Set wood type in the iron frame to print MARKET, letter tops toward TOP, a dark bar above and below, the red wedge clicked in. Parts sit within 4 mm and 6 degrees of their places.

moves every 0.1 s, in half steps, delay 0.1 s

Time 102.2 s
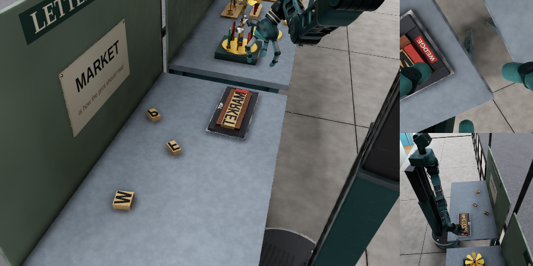C540 R570675568498600496598503522083t500450653i543525652m457525652e587617508

done
